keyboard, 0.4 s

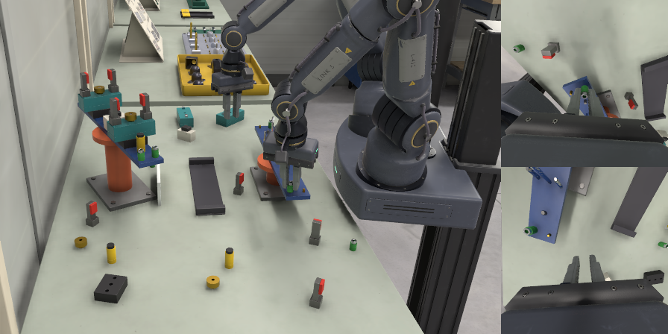R -29 565 1445, 0 100 0, -83 0 -55, 19. L 117 579 1071, 10 97 24, -94 1 35, 14. Base. Camera 1536, 2 45 89, 100 -4 0

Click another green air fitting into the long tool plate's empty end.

L> f4 z15
